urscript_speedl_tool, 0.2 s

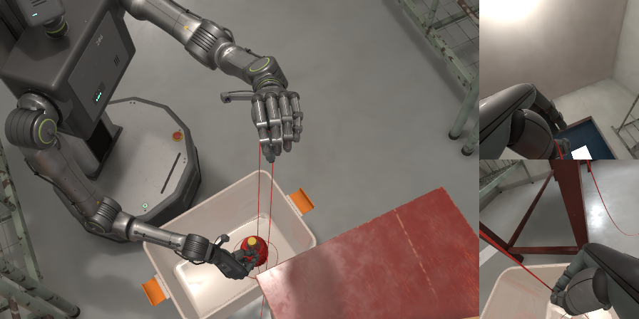R -132 1940 611, 55 64 54, 39 37 -84, 0, tips 17 50 148, 20 61 149, 8 53 75, -12 51 67, -26 49 61. L -37 990 516, 8 10 -99, -4 99 10, 14, tips 17 -39 148, 25 -71 149, 5 -72 149, -15 -72 145, -33 -75 130. Camera 2321, -8 89 45, 100 9 0

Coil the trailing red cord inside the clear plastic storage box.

speedl(in_tool([0.005, 0.021, 0.150, -0.13, 0.09, 0.00]), a=5) # right
rq_move(255) # right
set_thumb([0.000, 0.000, 0.000]) # right
set_index([0.000, 0.000, 0.000]) # right
set_middle([0.000, 0.000, 0.000]) # right
set_ring([0.000, 0.000, 0.000]) # right
set_little([0.000, 0.000, 0.000]) # right
speedl(in_tool([0.000, 0.000, 0.000, 0.00, 0.00, 0.00]), a=5) # left
rq_move(224) # left
set_thumb([0.000, 0.000, 0.000]) # left
set_index([0.000, 0.000, 0.000]) # left
set_middle([0.000, 0.000, 0.000]) # left
set_ring([0.000, 0.000, 0.000]) # left
set_little([0.000, 0.000, 0.000]) # left
